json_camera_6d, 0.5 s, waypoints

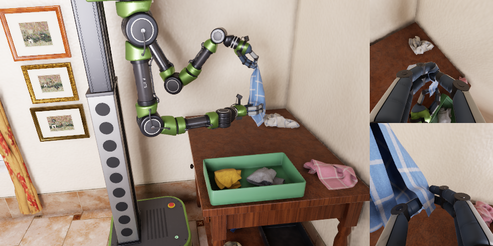R 377 -81 1391, 97 -17 19, 23 30 -92, 0, tips 0 -3 142, 12 4 144, -12 6 144. L 351 -298 1415, 63 58 52, 64 -1 -77, 0, tips 0 3 144, 12 -2 147, -12 0 146. Base. Camera 1542, -5 -90 -43
{"right": {"position": [0.377, -0.081, 1.391], "rotation": [-0.096, -0.938, -0.332, 0.231, 0.303, -0.925], "gripper": 0.000, "thumb": [0.000, -0.003, 0.142], "index": [0.012, 0.004, 0.144], "middle": [-0.012, 0.006, 0.144]}, "left": {"position": [0.351, -0.298, 1.415], "rotation": [0.443, -0.812, 0.379, 0.642, -0.007, -0.766], "gripper": 0.000, "thumb": [0.000, 0.003, 0.144], "index": [0.012, -0.002, 0.147], "middle": [-0.012, 0.000, 0.146]}, "base": [0.000, 0.000, 0.000]}

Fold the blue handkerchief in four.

{"right": {"position": [0.352, -0.082, 1.373], "rotation": [0.045, -0.972, -0.229, 0.258, 0.233, -0.938], "gripper": 0.001, "thumb": [0.000, 0.019, 0.127], "index": [0.012, -0.014, 0.134], "middle": [-0.012, -0.014, 0.134]}, "left": {"position": [0.322, -0.289, 1.446], "rotation": [0.569, -0.803, 0.177, 0.508, 0.174, -0.844], "gripper": 0.000, "thumb": [0.000, -0.026, 0.124], "index": [0.012, 0.023, 0.131], "middle": [-0.012, 0.022, 0.131]}, "base": [0.000, 0.000, -0.001]}
